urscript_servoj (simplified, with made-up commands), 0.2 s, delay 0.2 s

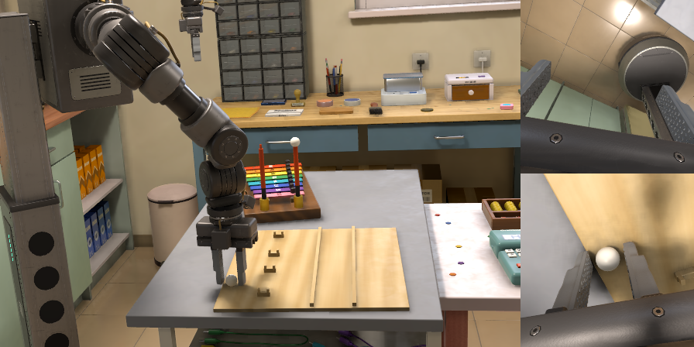R joints 85 104 -135 107 -41 -12 -139, 152 -622 824, 0 0 -100, 72 -69 0, 34. L joints 129 38 -124 110 -72 25 136, 498 308 1156, 0 0 -100, -34 -94 0, 110. Torso joints 815. Base. Camera -386 -1871 1413, 43 86 -27, 89 -46 -7
right: servoj([1.4826, 1.8163, -2.3527, 1.8630, -0.7186, -0.2044, -2.4334])
right: rq_move(176)
left: servoj([2.2518, 0.6640, -2.1683, 1.9116, -1.2624, 0.4419, 2.3819])
left: rq_move(0)
set_torso([0.815])
set_base([0.000, 0.000, 0.0000])

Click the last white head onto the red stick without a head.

right: servoj([1.4796, 1.8129, -2.3586, 1.8601, -0.7070, -0.2033, -2.4339])
right: rq_move(227)
set_base([0.000, 0.000, -0.0004])
